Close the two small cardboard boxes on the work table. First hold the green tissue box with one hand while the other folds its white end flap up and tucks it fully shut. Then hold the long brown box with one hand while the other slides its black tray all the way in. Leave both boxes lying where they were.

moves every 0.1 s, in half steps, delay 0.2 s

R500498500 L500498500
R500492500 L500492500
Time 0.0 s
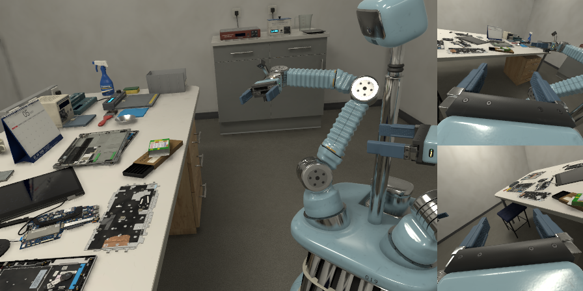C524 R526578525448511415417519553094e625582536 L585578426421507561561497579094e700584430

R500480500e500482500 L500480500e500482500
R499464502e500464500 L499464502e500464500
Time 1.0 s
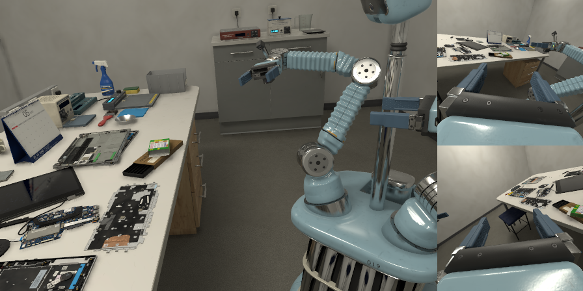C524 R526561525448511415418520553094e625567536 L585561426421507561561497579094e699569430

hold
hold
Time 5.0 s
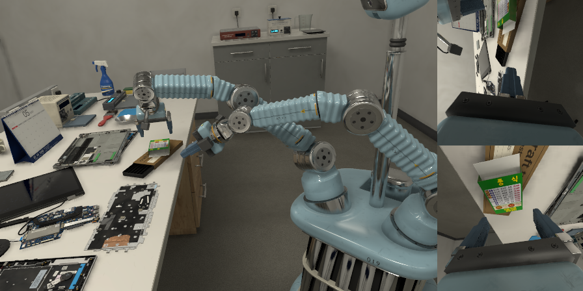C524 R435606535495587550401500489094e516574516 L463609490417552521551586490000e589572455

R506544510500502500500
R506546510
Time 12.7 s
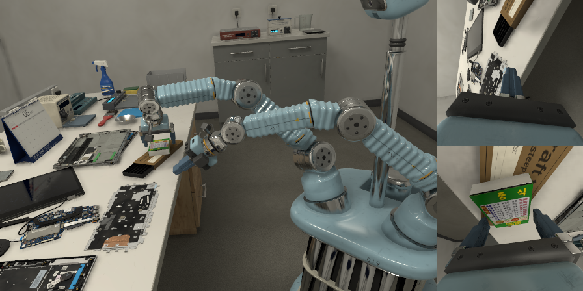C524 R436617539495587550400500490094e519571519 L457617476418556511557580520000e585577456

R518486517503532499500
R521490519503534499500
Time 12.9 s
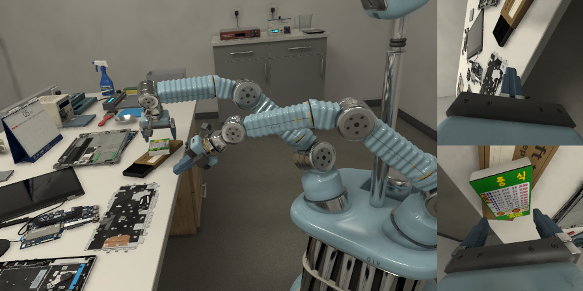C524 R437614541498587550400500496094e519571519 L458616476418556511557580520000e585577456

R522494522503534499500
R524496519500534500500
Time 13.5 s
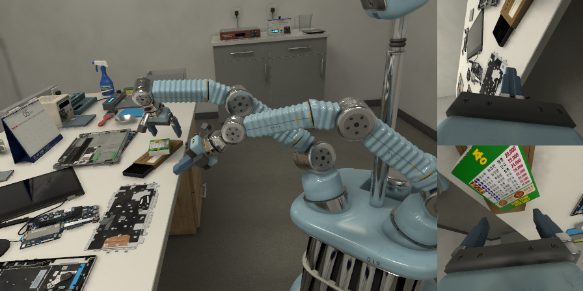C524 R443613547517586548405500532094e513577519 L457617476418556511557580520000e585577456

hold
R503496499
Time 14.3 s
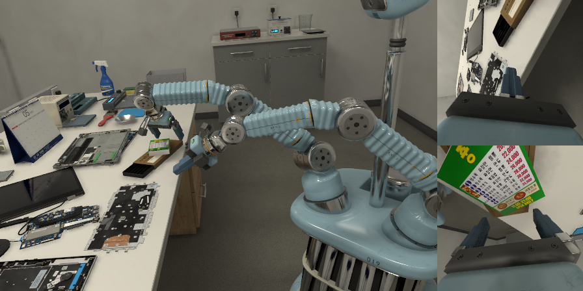C524 R445618549519586548407500536094e513576520 L457616476418556511557580520000e585577456

R504520505e498502511
R503508502500500500500e499502506
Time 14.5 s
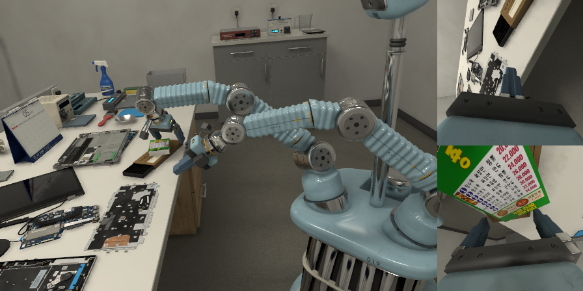C524 R445621549519586548407500536094e514575521 L457616476418556511557580520000e585577456

Re497502501
hold
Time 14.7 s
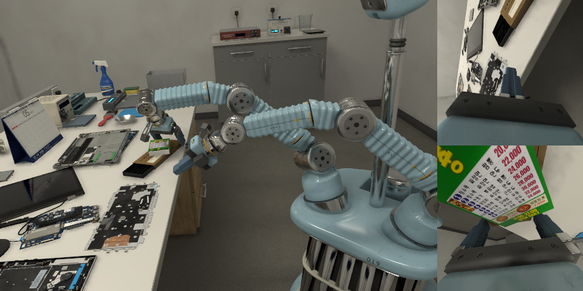C524 R445623550519586548407500536094e515575522 L457617476418556511557580520000e585577456

R503496499500500500488 L503496499
hold
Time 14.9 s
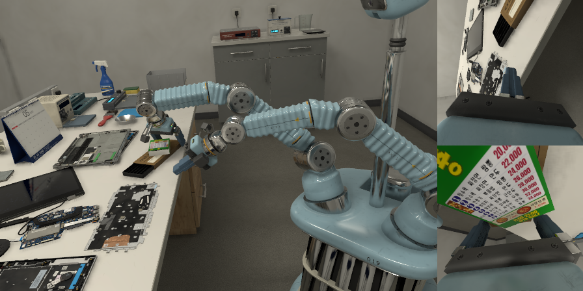C524 R445624550519586548407500536094e514575522 L457616476418556511557580520000e585576456

hold
hold
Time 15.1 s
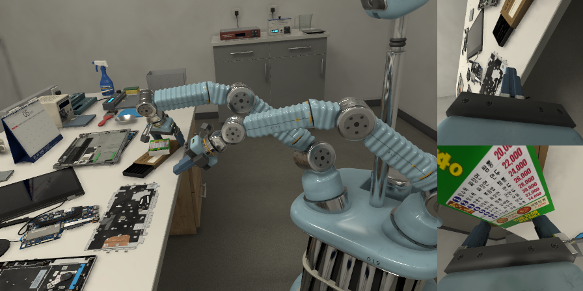C524 R445624550519586548407500536086e514575522 L458616476418556511557580520000e585576456

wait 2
R502494501500492500500 L503502499
R502492501500482500500 L503508499
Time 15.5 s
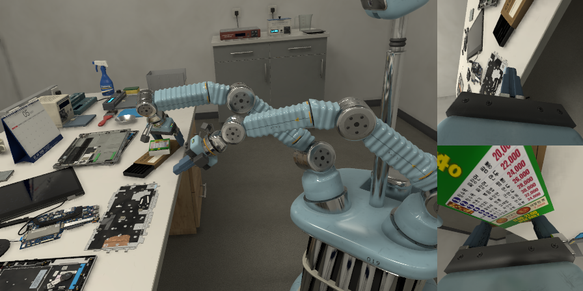C524 R445624550519586548407500536085e514575522 L458616476418556511557580520000e585576456

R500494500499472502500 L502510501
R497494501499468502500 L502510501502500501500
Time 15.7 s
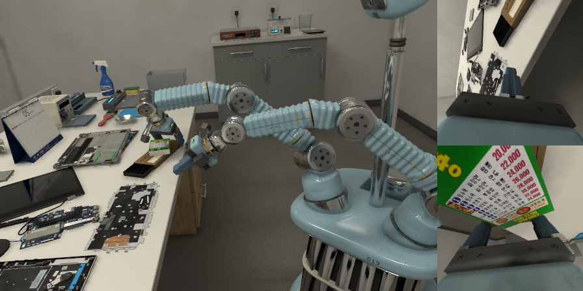C524 R445623550518585549406500535085e515574522 L457617476418556511557580520000e585576456

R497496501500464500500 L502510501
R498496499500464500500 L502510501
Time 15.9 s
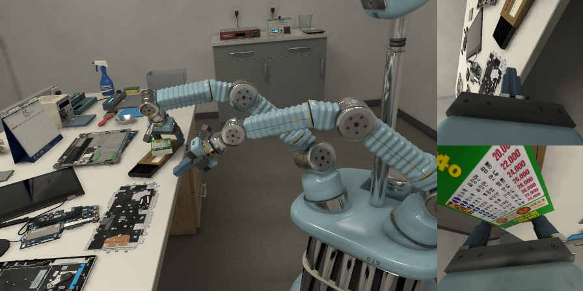C524 R445623550513585550403500526085e518572523 L457618476418556511557580520000e585577456

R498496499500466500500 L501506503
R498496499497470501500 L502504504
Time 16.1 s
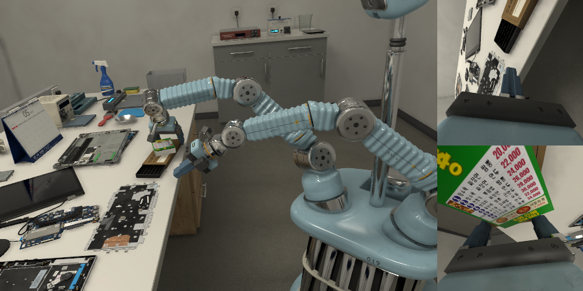C524 R444623550507585551401500513086e521569524 L457620476418556511557580520000e584577456

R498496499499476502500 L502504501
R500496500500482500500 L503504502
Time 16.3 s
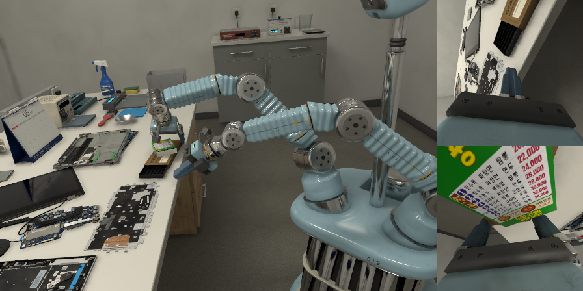C524 R444623550501585552400500501089e524567525 L457621477418556511557580520000e584577457

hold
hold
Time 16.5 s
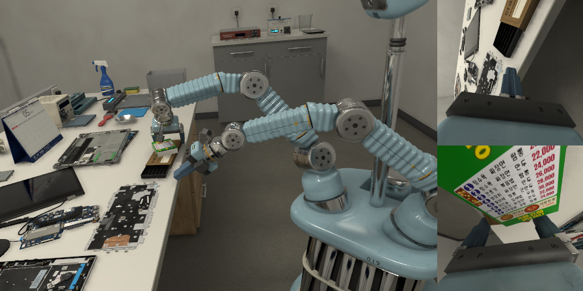C524 R443623550495586551400500491092e526565527 L457621477418556511557580520000e584577457

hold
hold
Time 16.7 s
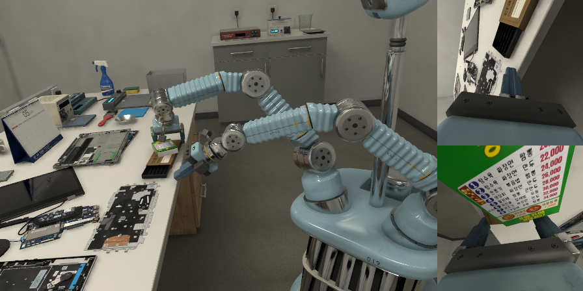C524 R443623550494586551401500487093e527564527 L457622477418556511557580520000e584577457

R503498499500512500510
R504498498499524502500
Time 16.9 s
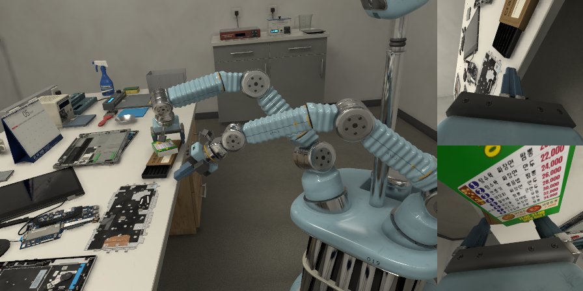C524 R443623550494586551401500487092e527564527 L457622477418556511557580520000e584577457

R505498496499528502500
R506496497500524500500
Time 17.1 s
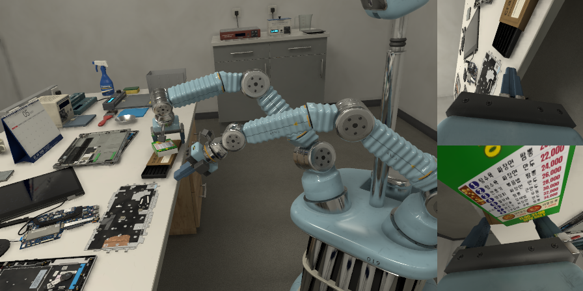C524 R443623550495586551400501490094e526565526 L457622477418556511557580520000e584577457

R504496500500514500500
R503496499500506500500
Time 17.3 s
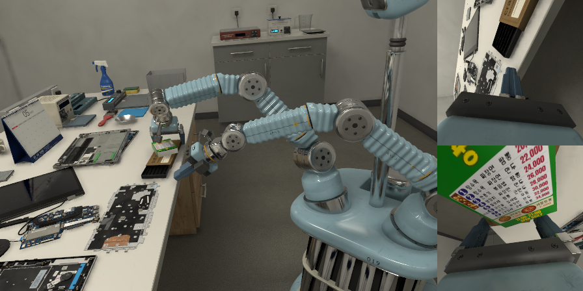C524 R444624550500586551400500500094e524567525 L457622477418556511557580520000e584577457

hold
R503496499502500501488
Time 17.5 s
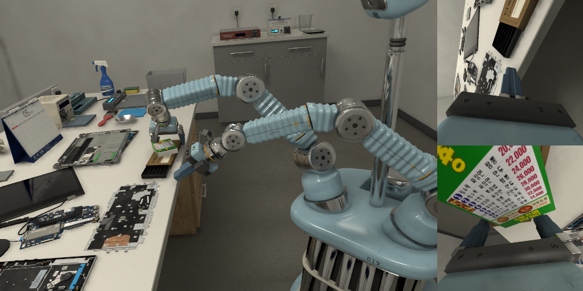C524 R444624549503586551400500506094e522568524 L457622477418556511557580520000e584577457

R502496501
hold
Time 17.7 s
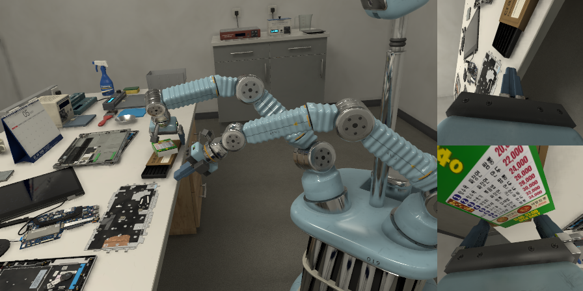C524 R444623549504586551400500507094e522568524 L457622477418556511557580520000e584577457

hold
hold
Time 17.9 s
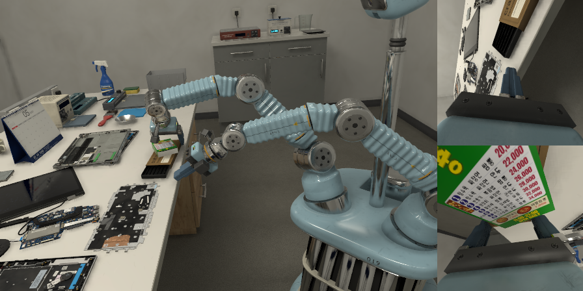C524 R444624549503586552400500507086e522568524 L457622477418556511557580520000e584577457

R502496501500494500500
R502496501500486500500
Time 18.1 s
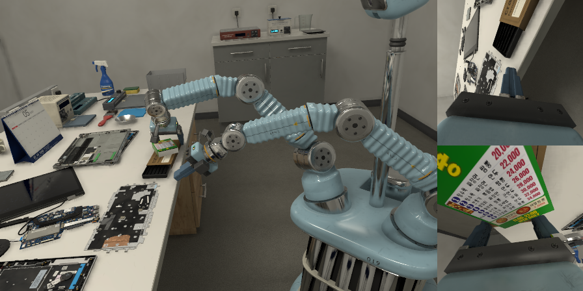C524 R444624550504586552400500507085e522568524 L457622477418556511557580520000e584577457

R501496503500480500500
R501496503500478500500
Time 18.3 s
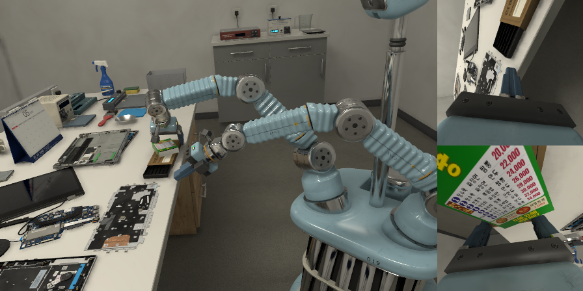C524 R444624550502586552400500504085e522568524 L457622477418556511557580520000e584577457

R501496503499480502500
R500496500499484502500
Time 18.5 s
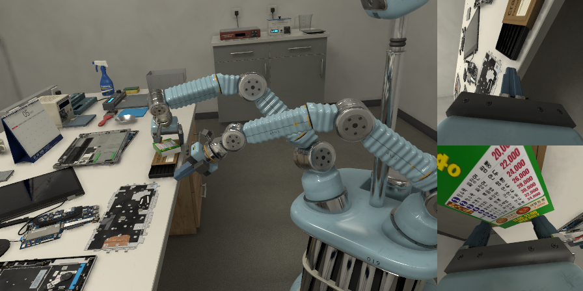C524 R443624550498586552400500496085e524566525 L457622477418556511557580520000e584577457

hold
hold
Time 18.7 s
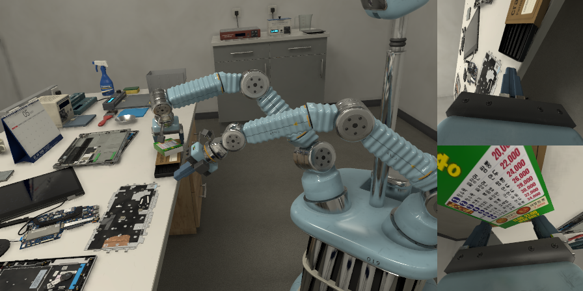C524 R443624550494586551401500490085e526565526 L457622477418556511557580520000e584577457

L499496513
L498496527
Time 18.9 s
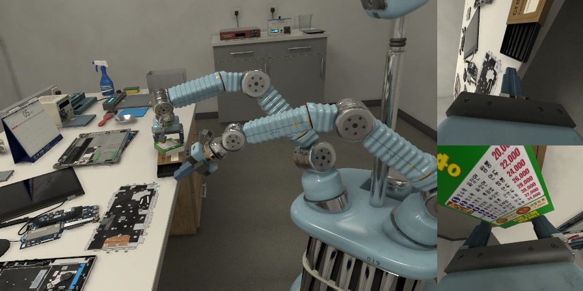C524 R443624550493586551401500487085e527564527 L457622477418556511557580520000e584577457

L496496542
L496496546
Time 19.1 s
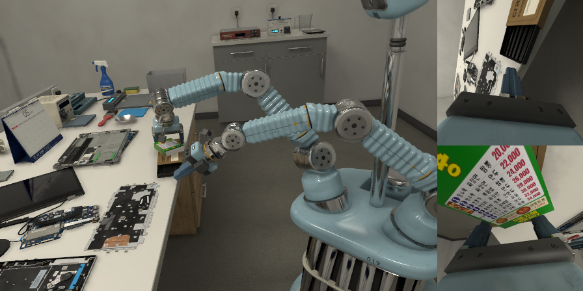C524 R443624550493586551401500487085e527564527 L457622479418556511557580520000e584578458

L497496554500502500500
L497496549
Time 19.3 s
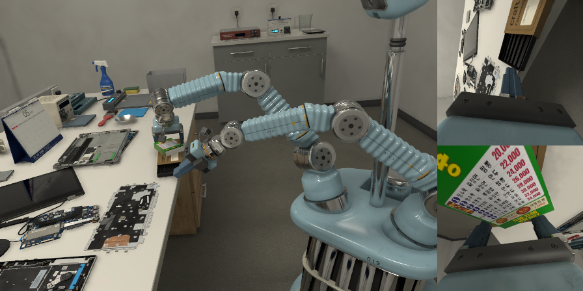C524 R443624550493586551401500487085e527564527 L456622483418556511557580520000e583579460

L495496544
L497498533
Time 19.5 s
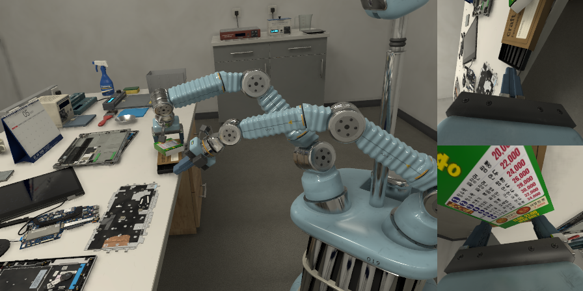C524 R443624550493586551401500487085e527564527 L456622489418556512557579520000e582581464

L499496525
L500496516
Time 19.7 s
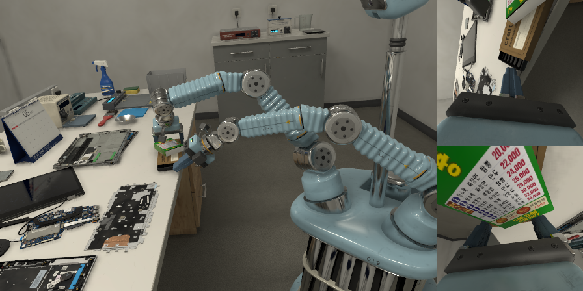C524 R443624550493586551401500487085e527564527 L455622493418556512557579520000e581584466

hold
L503496502
